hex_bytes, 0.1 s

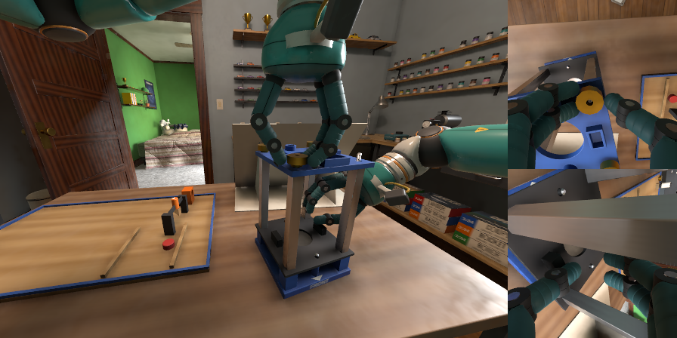R 128 187 307, -81 58 4, -58 -81 3, 22, tips 0 -20 145, 12 19 146, -12 19 146. L 55 46 217, 0 100 0, -100 0 -5, 24, tips 0 21 145, 12 -21 146, -12 -20 146. Base. Head 19 17. Camera 285, 0 30 96, 100 0 0

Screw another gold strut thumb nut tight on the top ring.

800800800800800800C438008008008008008008008008008038017F98008007CAC9D8008008008008008008007EE801800800800800800
